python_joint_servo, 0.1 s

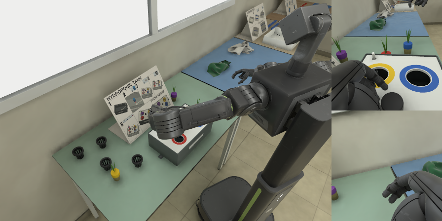R joints 32 72 -56 133 30 -31 103, 444 -139 203, 11 76 -65, 99 -14 0, 54, tips 12 6 105, 20 72 105, 5 72 105, -8 34 56, -18 33 50. L joints 19 94 -55 109 146 -44 -52, 326 318 131, -36 -45 -82, -78 63 0, 35, tips 13 -7 105, 12 -71 105, 5 -36 62, -9 -34 55, -18 -33 50. Torso joints 829. Base. Camera -344 741 947, 66 -32 -68, -44 -90 0
right.servo_j([0.562, 1.257, -0.979, 2.316, 0.523, -0.547, 1.791])
right.gripper.move(0.054)
right.move_thumb(0.012, 0.006, 0.105)
right.move_index(0.020, 0.072, 0.105)
right.move_middle(0.005, 0.072, 0.105)
right.move_ring(-0.008, 0.034, 0.056)
right.move_little(-0.018, 0.033, 0.050)
left.servo_j([0.328, 1.633, -0.957, 1.902, 2.542, -0.771, -0.909])
left.gripper.move(0.035)
left.move_thumb(0.013, -0.007, 0.105)
left.move_index(0.012, -0.071, 0.105)
left.move_middle(0.005, -0.036, 0.062)
left.move_ring(-0.009, -0.034, 0.055)
left.move_little(-0.018, -0.033, 0.050)
torso.move(0.829)
base.move(0.000, 0.000, 0.000)

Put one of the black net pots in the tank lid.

right.move_thumb(0.013, 0.006, 0.105)
right.move_index(0.020, 0.072, 0.106)
left.servo_j([0.340, 1.658, -0.943, 1.915, 2.552, -0.789, -0.892])
left.move_index(0.013, -0.071, 0.105)
